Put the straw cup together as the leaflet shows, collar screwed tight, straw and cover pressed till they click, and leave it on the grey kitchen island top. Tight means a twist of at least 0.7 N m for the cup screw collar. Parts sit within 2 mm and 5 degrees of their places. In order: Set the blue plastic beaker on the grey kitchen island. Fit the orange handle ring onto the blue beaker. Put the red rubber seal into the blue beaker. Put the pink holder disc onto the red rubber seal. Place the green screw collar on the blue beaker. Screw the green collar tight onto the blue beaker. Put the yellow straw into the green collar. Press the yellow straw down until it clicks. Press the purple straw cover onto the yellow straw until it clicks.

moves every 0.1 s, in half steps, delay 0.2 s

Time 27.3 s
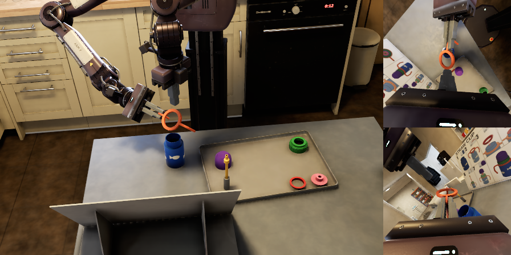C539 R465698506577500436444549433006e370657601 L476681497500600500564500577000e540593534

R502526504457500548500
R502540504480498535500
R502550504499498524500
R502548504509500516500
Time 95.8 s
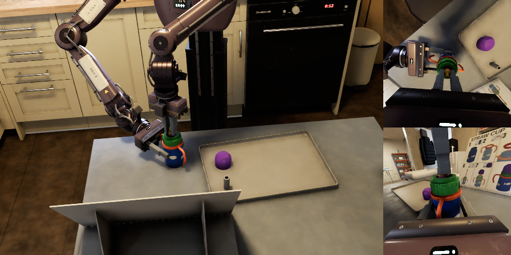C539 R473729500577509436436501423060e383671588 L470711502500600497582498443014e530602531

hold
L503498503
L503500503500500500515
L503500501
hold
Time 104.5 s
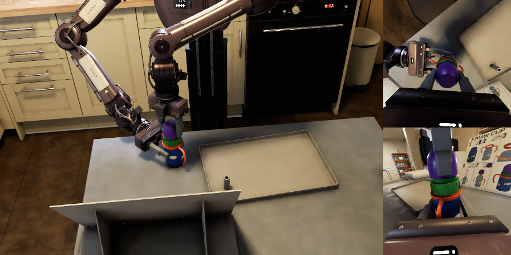C539 R473729500577509436436501423060e383671588 L471711502500600499586500450053e536615527

L503504501500420500500e496506500
L503504501500418500500
L503500501500416500500e496506500
L503500503500422500500e494502500
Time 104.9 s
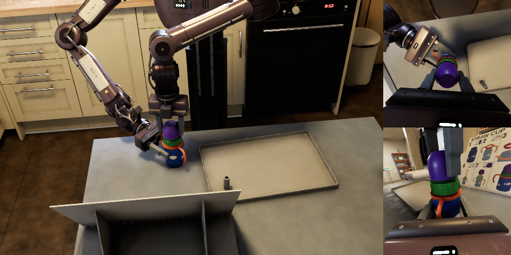C539 R473729500577509436436501423060e383671588 L471712502500600499600500502053e537618526

L503500501500454500500
L503500501500486500500
hold
hold
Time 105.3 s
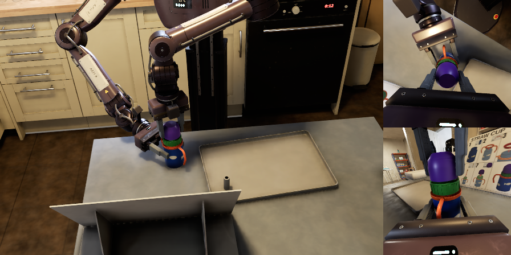C539 R473729500577509436436501423060e383670588 L471712502500600500589500545053e536618526

L503500503
L503502503
L503506501
L503510501
L503514501
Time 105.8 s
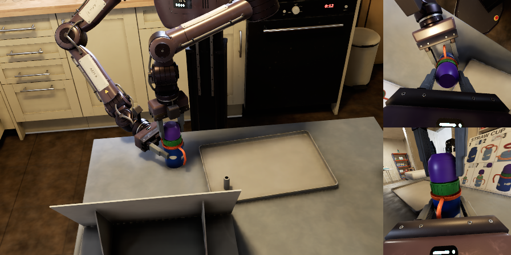C539 R473729500577509436436501423060e383670588 L471713502500600500589500545053e536618526

L503520501
L503522501
L503522503
L503518503
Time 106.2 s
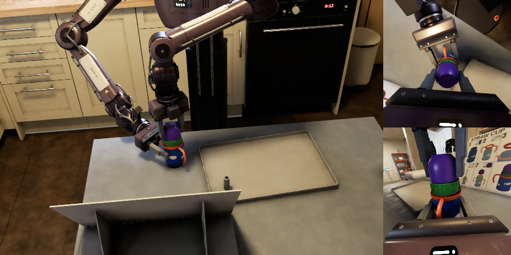C539 R473729500576509436436501423060e384671588 L471713502500600500589500545053e536619526

L503514503500500500500
L503506503
L503498503
L503494503
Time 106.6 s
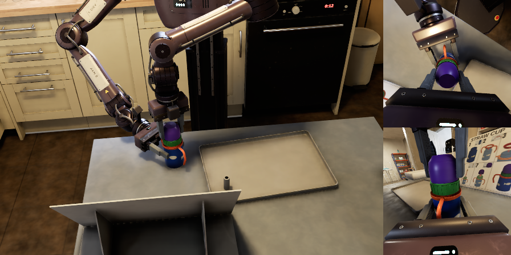C539 R473729500576509436436501423060e384671588 L471713502500600499589500545053e536619526

L503490503
hold
hold
hold
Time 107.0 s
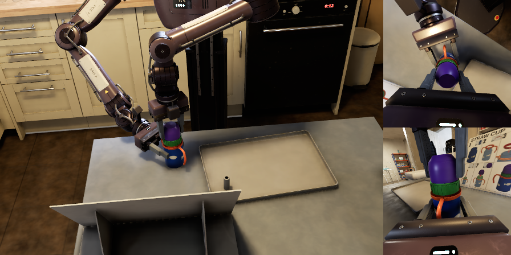C539 R473729500577508436436500423060e383671588 L471713502500600499589500545053e537618526

L501496502
R501504502501500502530 L501498502500500500523
L503498503
R501502502 L503498503
hold
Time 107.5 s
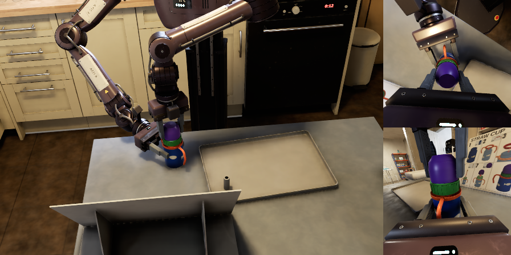C539 R473729500577509436436500423060e383671588 L471713502500600499589500545053e537619526

hold
hold
L503498501
R498498505 L503488503
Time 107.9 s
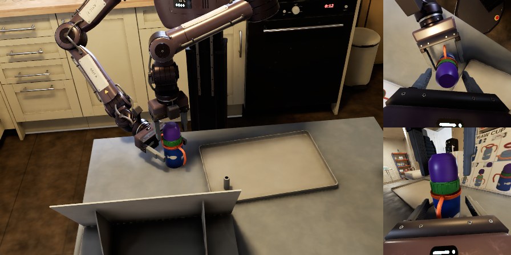C539 R473729500577509436436500423090e383670588 L471713502500600499589500545076e537618526

R490498513 L503474503e497480503
R479498522 L504454500e497458508
R469496530 L506438500e500448511
R461494536 L516430491e506442515
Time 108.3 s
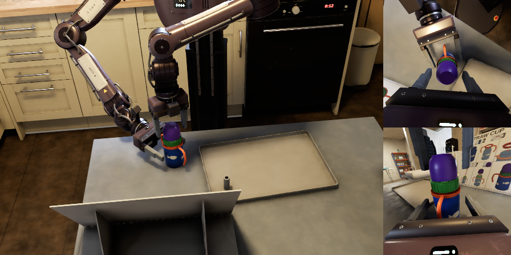C539 R470729502577509436436500423090e381669590 L471707502500600499589500545076e537613527

R454492541 L527430482e511446515
R450486545 L535438475e520460511
R448480546 L539452473e520476507
R451478542 L534468477e515486505
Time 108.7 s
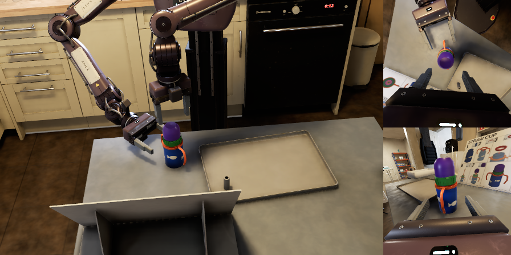C539 R460727511576509436436500423090e375664598 L476693498500600499589500545076e541601530

R459478537 L522480486
R470482528 L512490493
R482490519
R493494509
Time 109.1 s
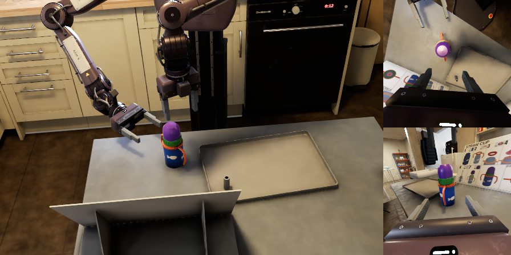C539 R450723519576509436436500423090e369657605 L481688494500600499589500545076e544599531

L503500503
hold
hold
hold
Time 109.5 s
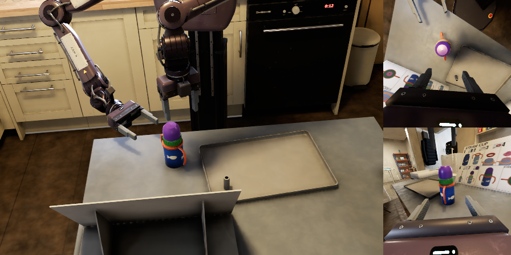C539 R449723520577509436436500423090e369656606 L481688494501600499589500545076e544599531

hold
hold
hold
hold
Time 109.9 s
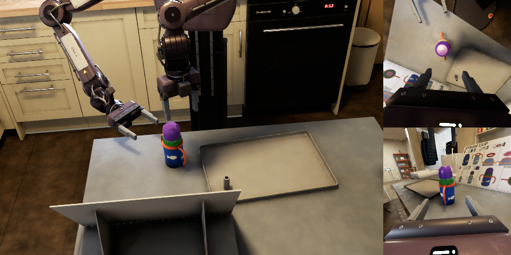C539 R449723520577509436436500423090e369656606 L481688494501600499589500545076e544599531

hold
hold
R503498501
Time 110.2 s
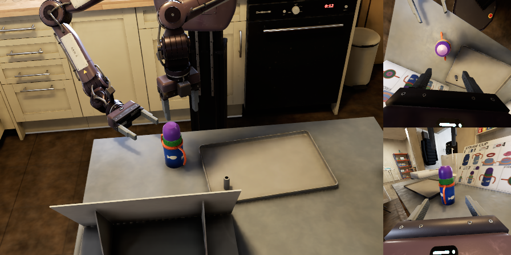C539 R449723520577509436436500423090e369656606 L481688494501600499589500545076e544599531

done
